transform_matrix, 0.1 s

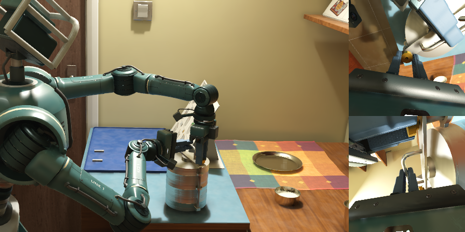R 550 132 214, 91 40 -7, -7 -2 -100, 7. L 569 51 196, 0 0 -100, 63 78 0, 26. Base. Camera 91 -1306 797, 26 92 -31, 97 -26 5
right matrix: 0.400 -0.074 0.913 0.550 -0.916 -0.016 0.400 0.132 -0.015 -0.997 -0.075 0.214; gripper: 0.007
left matrix: -0.778 0.628 -0.004 0.569 0.628 0.778 0.004 0.051 0.005 0.001 -1.000 0.196; gripper: 0.026
base: 0.000 0.000 0.000

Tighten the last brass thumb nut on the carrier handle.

right matrix: 0.400 -0.074 0.913 0.550 -0.916 -0.017 0.400 0.132 -0.014 -0.997 -0.075 0.214; gripper: 0.000
left matrix: -0.359 0.933 -0.001 0.569 0.933 0.359 0.005 0.050 0.005 0.001 -1.000 0.196; gripper: 0.020
